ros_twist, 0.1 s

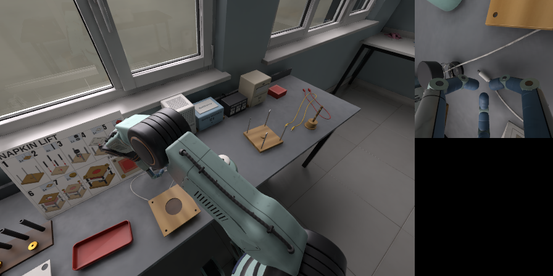R 517 82 36, -16 -51 -85, 26 81 -53, 20, tips 0 -18 132, 16 9 132, -16 9 132. Base. Camera 41 165 720, 56 -39 -74, -57 -82 0

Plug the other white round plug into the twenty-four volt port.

twist: {linear: {x: 0.000, y: 0.000, z: 0.000}, angular: {x: 0.00, y: 0.00, z: 0.00}}
gripper: {position: 0.021}
thumb: {thumb_x: 0.000, thumb_y: 0.000, thumb_z: 0.000}
index: {index_x: 0.000, index_y: 0.000, index_z: 0.000}
middle: {middle_x: 0.000, middle_y: 0.000, middle_z: 0.000}
cmd_vel: {linear: {x: 0.000, y: 0.000}, angular: {z: 0.00}}
